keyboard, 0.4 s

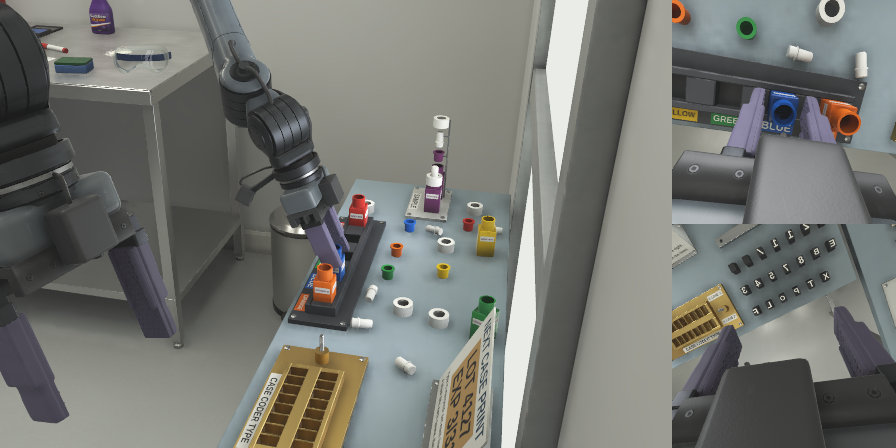R -160 314 398, 30 94 -17, -49 0 -87, 94. L 2 523 916, 38 92 -9, -23 0 -97, 38. Base. Camera 586, 0 46 89, 100 -1 0

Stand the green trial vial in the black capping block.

L> d42 r39 s26 i1 e4 j2 z4
